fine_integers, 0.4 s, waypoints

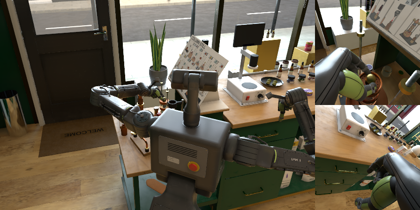R 478 -311 340, 17 3 -98, 97 18 17, 40, tips 15 9 124, 15 85 125, 6 43 74, -10 40 66, -22 40 60. L 573 375 221, 38 -54 -75, -86 -51 -6, 9, tips 16 -30 124, 16 -63 125, 6 -45 63, -10 -43 56, -22 -41 51. Base. Camera -838 -277 1074, 78 38 -50, 44 -90 -1
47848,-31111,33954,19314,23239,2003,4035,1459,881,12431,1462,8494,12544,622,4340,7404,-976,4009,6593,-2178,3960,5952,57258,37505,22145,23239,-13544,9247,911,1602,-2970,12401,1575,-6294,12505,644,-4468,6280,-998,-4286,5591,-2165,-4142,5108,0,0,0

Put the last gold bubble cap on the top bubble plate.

47857,-31092,33954,19286,23243,2003,4053,1464,816,12433,1464,8476,12544,623,4340,7414,-980,4003,6545,-2164,3961,5959,57236,37517,21978,23251,-13551,9220,0,1632,-4406,12009,1758,-4987,12101,643,-4471,6273,-1010,-4314,5569,-2095,-4046,5194,64,-27,6
